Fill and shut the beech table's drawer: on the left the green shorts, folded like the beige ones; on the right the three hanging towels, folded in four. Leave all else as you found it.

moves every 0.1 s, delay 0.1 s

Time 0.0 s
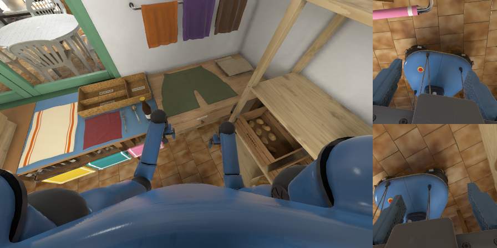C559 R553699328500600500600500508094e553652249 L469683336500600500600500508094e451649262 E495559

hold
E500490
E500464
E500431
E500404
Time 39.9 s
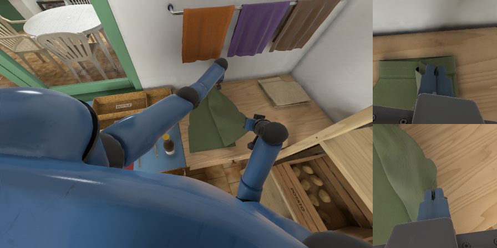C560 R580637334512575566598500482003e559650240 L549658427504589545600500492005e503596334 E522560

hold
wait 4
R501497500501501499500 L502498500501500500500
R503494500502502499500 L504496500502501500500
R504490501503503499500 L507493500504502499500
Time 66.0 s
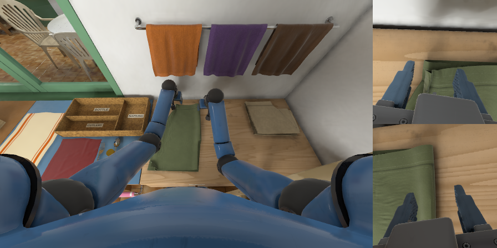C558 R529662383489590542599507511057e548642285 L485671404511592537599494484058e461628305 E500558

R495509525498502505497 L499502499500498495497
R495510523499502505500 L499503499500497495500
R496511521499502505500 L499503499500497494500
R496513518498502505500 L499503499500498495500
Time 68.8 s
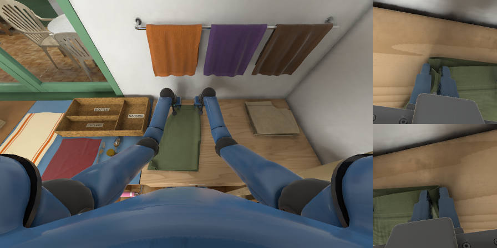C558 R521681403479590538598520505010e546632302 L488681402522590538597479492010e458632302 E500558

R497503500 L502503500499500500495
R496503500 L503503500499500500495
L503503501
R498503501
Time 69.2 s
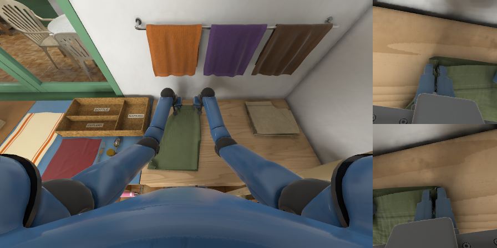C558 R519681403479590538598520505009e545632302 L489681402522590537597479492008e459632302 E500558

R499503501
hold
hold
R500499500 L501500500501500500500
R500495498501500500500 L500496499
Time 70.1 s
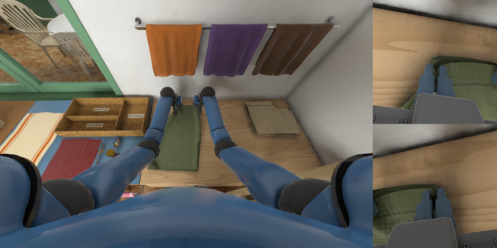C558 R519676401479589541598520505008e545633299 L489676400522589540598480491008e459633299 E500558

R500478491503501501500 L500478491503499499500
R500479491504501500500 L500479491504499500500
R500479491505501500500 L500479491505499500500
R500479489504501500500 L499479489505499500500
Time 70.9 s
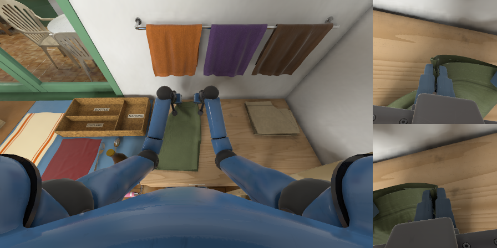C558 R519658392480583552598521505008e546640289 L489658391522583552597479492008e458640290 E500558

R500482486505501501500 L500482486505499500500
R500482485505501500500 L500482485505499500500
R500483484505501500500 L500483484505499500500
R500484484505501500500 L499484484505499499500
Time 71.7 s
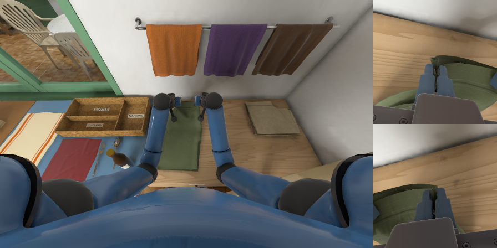C558 R519644379481574565598521505008e546645278 L489644378521574564598480491008e457645278 E500558

R501497496 L500497497
L500499499
R500500500
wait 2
B498500500
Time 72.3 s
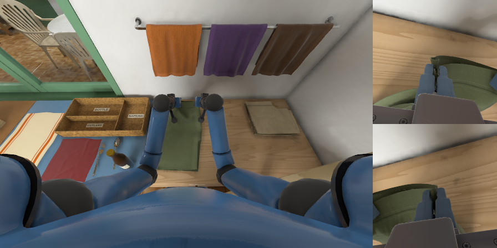C558 R519643378481573566598521505008e547646276 L489643377521573565598480492008e457646276 E500558

B490500500
B477500500
B464500501
B454500501
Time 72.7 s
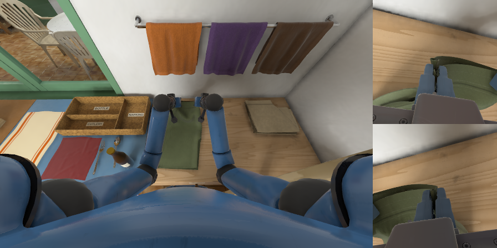C558 R519644377481573565598521505008e547646273 L489644376521573565598480492008e457646274 E500558

B446500501
B441500500
B438500500
B438500501
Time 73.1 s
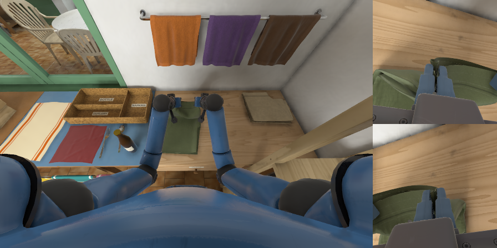C558 R519643378481573566598521505008e547646272 L489643377521573565598480492008e457646273 E500558

B440500501
B444500501
B450500500
B459500500
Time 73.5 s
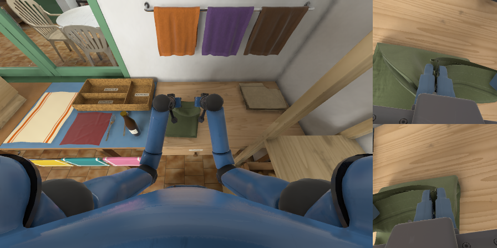C558 R519643378481573566598521506008e547646276 L489643377521573565598480492008e457646277 E500558

B470500500
B482500501
hold
hold
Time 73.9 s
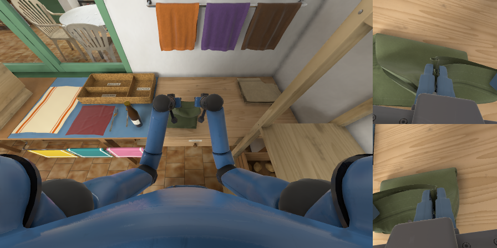C558 R519642378481573566598521506008e547646277 L489642377521573566598480492008e457646277 E500558

hold
hold
hold
hold
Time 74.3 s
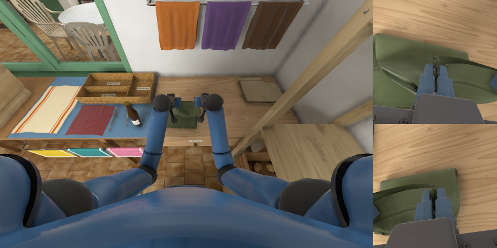C558 R519643377481573566598521505008e547646275 L489643376521573565598480492008e457646275 E500558

hold
hold
hold
hold
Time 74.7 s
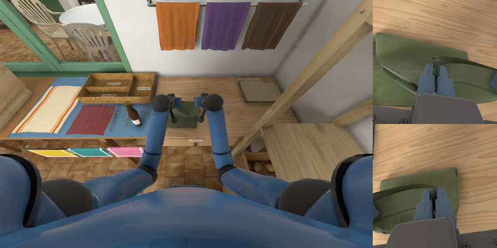C558 R519643378481573566598521505008e547646276 L489643377521573565598480492008e457646277 E500558

hold
hold
R500500499501500500500 L500500499501500500500
R500502498502501500500 L500502498502499500500
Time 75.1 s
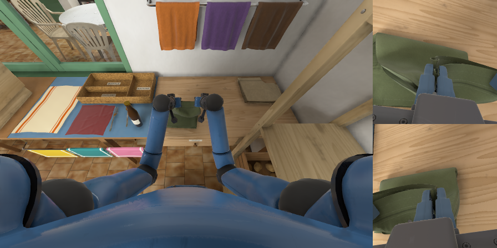C558 R519643378481573566598521505008e547646276 L489643377521573565598480492008e457646276 E500558

R500504497504501500500 L500504497504499500500
R500505496506501500500 L500505497506499499500
R500506496507502501500 L500506496507499499500
R500507495507502501500 L499507495507499499500
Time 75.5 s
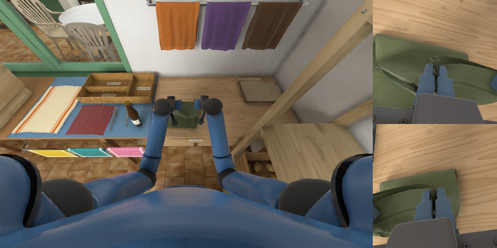C558 R519645377482569570598520505008e547648271 L489645376520569570598479492008e456648271 E500558

R500508495507502500500 L499507495507498499500
R500508495508502500500 L499507495508498500500
R500507495508502501500 L500507494508499500500
R500507494508502501500 L500508494508499499500
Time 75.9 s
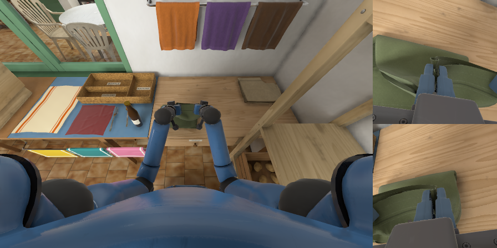C558 R519648375484560578598520505008e549650262 L488648374519560577598480492008e453650262 E500558

R500508494508502500500 L500508495508498499500
R501508494507501500500 L499508494507498499500
R501508495507501501500 L499507494507499499500
R500508494508502501500 L500508494508499499500
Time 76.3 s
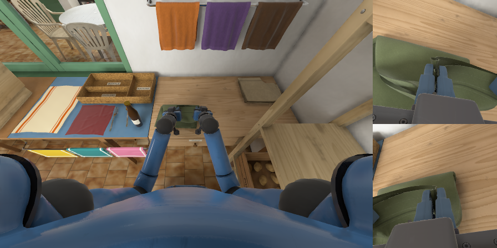C558 R519652372485551585598521505008e552652253 L488652372518551584597479491007e450652253 E500558

R500508494508502500500 L500508494508498500500
R500508494507502500500 L499508494507498500500
R500508494507502500500 L499508494507498499500
R500508493508502500500 L500508493508498499500
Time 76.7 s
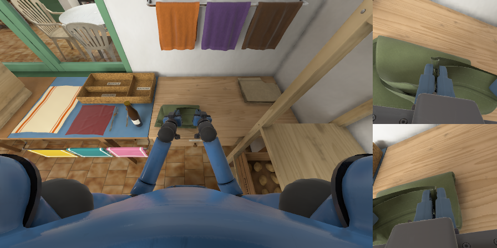C558 R519655370488541590598521504008e555652245 L488655369517541590598480491007e447652246 E500558

R501509493508502501500 L500508493508498499500
R500509493508501501500 L500509493508499499500
R500508493508501500500 L499509493508498499500
R500508493507502500500 L499508493507498499500
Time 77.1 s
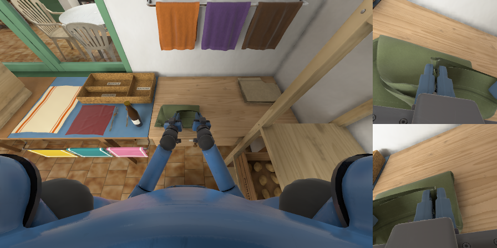C558 R519659367490529595598521504008e557652239 L488659366515530594597479491007e444652240 E500558

R500508494506502501500 L500508494506499500500
R500507494506501501500 L500507495506499500500
R500505495505500500500 L500505496505499499500
R499504497503500500500 L500503497
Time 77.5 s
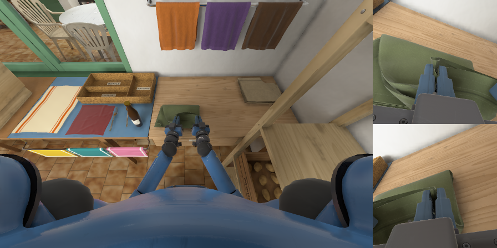C558 R519662365492521597598521504008e559651235 L488662364513521597597479491007e442651236 E500558

L500501498501500500500
hold
L500500500
hold
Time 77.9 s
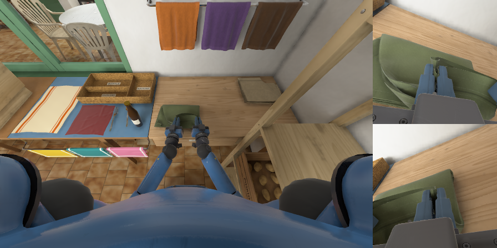C558 R519664363491517598598521505008e560651234 L488664363513517598597479491007e441651235 E500558

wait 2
R500496503 L500496503
R500491506 L500491507
R501486511 L500486511
R501482515 L500482515
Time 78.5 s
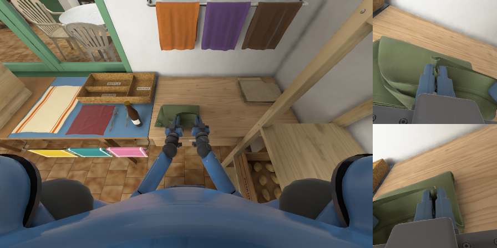C558 R519662365492517598598521505008e559651236 L488662364513517598597479491007e442651237 E500558

R500478519 L500478519
R500477521 L500477521
R500476523 L501476523
R501476523 L500476524
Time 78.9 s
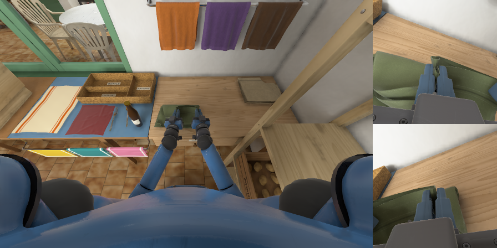C558 R519653373492517598598521505008e556652242 L488653372513517598597479491007e446652243 E500558

R501478523 L500477524
R501479524 L500478524
R500479525 L501479524
R500480525 L501480525
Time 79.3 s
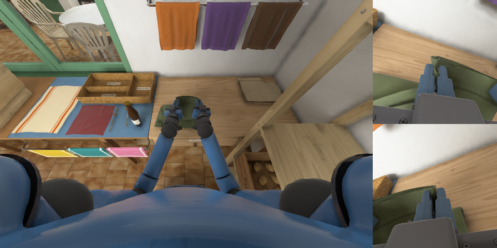C558 R519643383492517598598521505008e552652253 L488643383513517598597479491007e450652254 E500558

R501480526 L500481526
R501481526 L500482526
R500482527 L500481526
R501483527 L500482527
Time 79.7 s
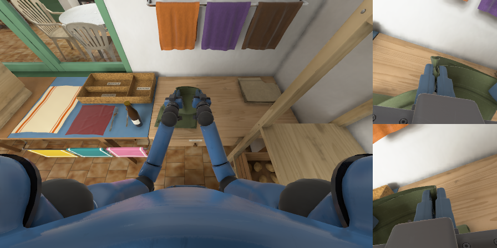C558 R520634395492517598598521505008e548649265 L489635394513517598597479491007e455649266 E500558

R501483528 L500483528
R500484528 L501484528
R500486525 L500486526
R501488522 L500488522
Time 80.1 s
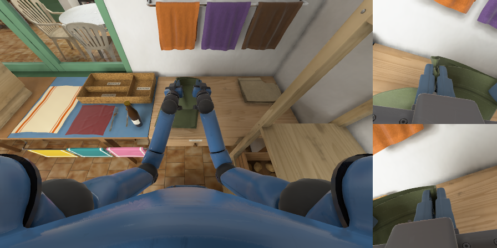C558 R520627407492517598598521505008e545645278 L489627407513517598597479491007e458645278 E500558

R501491517 L500491516
R500493511 L500493511
R500496505 L500496505
hold
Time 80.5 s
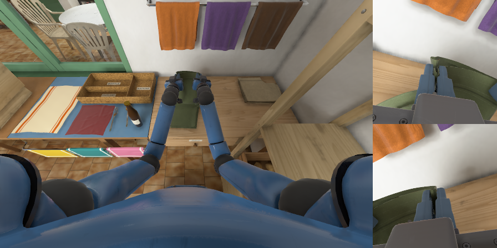C558 R520623415492517598598521505008e544642285 L489623415513517598597479491007e459641286 E500558

hold
hold
hold
R500499499
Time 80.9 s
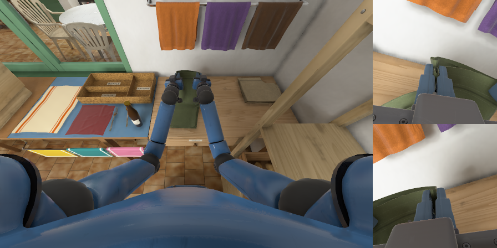C558 R520623416492517598598521505008e544641286 L489623415513517598597479491007e460641286 E500558

hold
hold
hold
R500501495 L500501496
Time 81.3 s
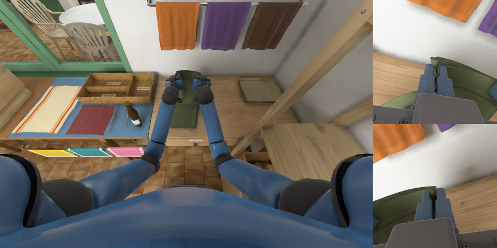C558 R520623416492517598598521505008e544641286 L489623415513517598597479491007e460641286 E500558

R500503491 L500503491
R500506486 L500506486
R499508482499500500500 L500508482499500500500
R499511479 L500511479
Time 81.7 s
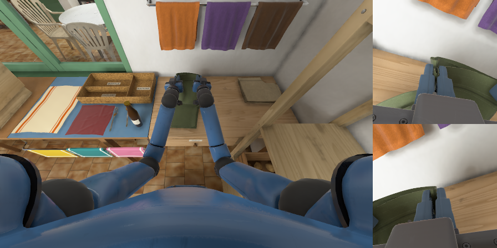C558 R520625411492517598598521505008e545643282 L489626411513518598597479491007e459643283 E500558

R499513477499500500500 L500512477
R500515477 L500514477499500500500
R500515478499500500500 L499515477
R500515479 L499516479499500500500
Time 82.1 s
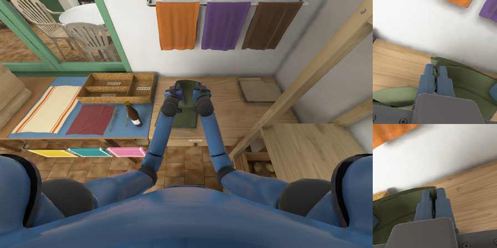C558 R520631403492519598598521504008e546647273 L489631402513519597597479491007e457647274 E500558

R500516479499500500500 L500516480
R499518480 L500517480499500500500
R499518481499500500500 L500518481
R500518482 L500518482499500500500
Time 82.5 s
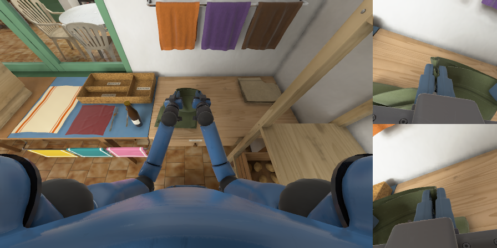C558 R520639392491520598598521504008e549650263 L489639392513521597597479491007e454650264 E500558

R500519483499500499500 L500519482
R500521483499499499500 L500520483499501500500
R500521483499499500500 L499521484
R500522484 L499523484499500500500
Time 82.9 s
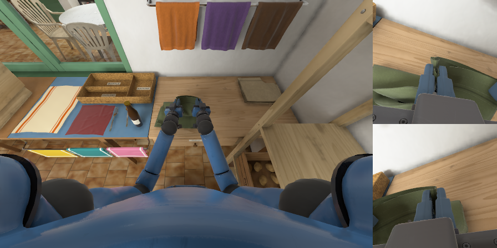C558 R520648385491522597598520505008e551651255 L488648384514522597597479491007e451651256 E500558

R499522485499500500500 L500523485
R499521487 L500521487499500500500
R500519489 L500518489
R500515492 L500514492
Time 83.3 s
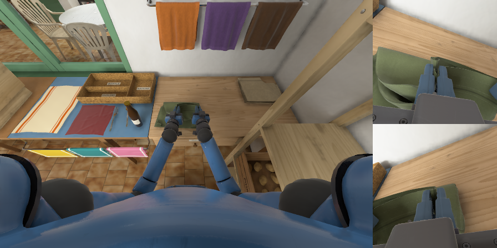C558 R519657379491523597598521505008e553652248 L488657378514523596597479491007e449652249 E500558

R500510495499500500500 L500510495
R500505498 L500505498
hold
hold
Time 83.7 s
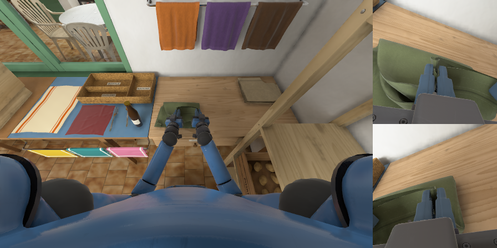C558 R519661377491524597598521504008e554652246 L488661376514523596597479491007e448652247 E500558

R500499500
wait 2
R500498499501500500500 L500498499501500500500
R500497499503501500500 L500496499502499500500
R500495498504501500500 L499494498504499499500
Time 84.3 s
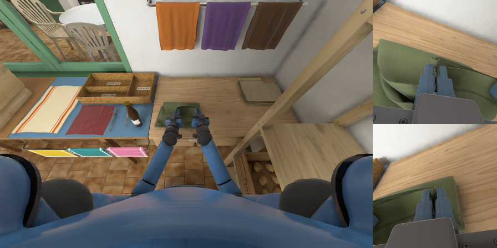C558 R519661376491523597598521505008e554652245 L488661376514523596597479491007e447652246 E500558

R500493497505501501500 L499493497506499499500
R500491496507502501500 L499492497507498500500
R500491496508502500500 L500491496508498499500
R500490497508502500500 L501490496508498499500
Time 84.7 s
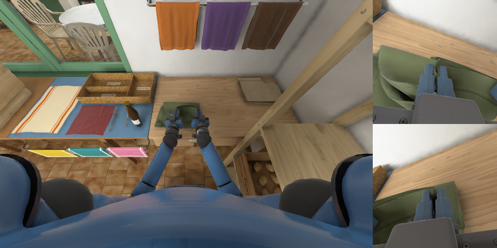C558 R519659376492517598598521504008e555652244 L488659375512517598597479491007e447652245 E500558

R500490496508502501500 L500490496508498499500
R500491496508501501500 L499490496508498499500
R500491496508501500500 L500490496508499499500
R500490496508502500500 L500490496508499500500
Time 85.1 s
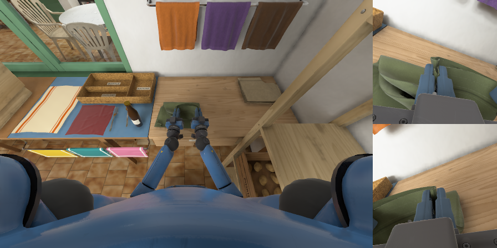C558 R519654374495503600598521504008e556652242 L488654373509503600597479492007e446652243 E500558

R500490495509502500500 L500490496508498500500
R500490496509502500500 L500490496508498499500
R500490496508502501500 L500490495509498499500
R500491496507501501500 L500491496508498499500
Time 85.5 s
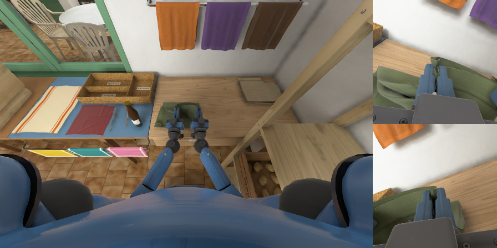C558 R519650372497492600598520504008e556652242 L488650372507493599597479491007e446652243 E500558

R500492496506501500500 L500492496506499499500
R500494497505501500500 L500493497505499499500
R500495498504501500500 L500496498504499500500
L500497499502500500500
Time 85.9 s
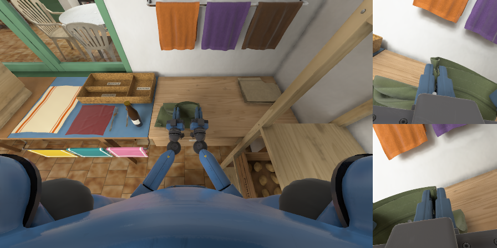C558 R519647370499481598598521505008e556652242 L488647370505481598597479491007e446652243 E500558

hold
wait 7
R500500500500500500531
hold
hold
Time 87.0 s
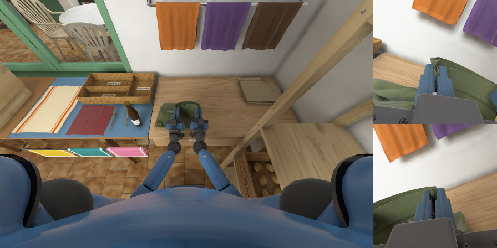C558 R519646370500480598598520504008e556652242 L488646370505480598597479491007e446652243 E500558

hold
hold
hold
hold
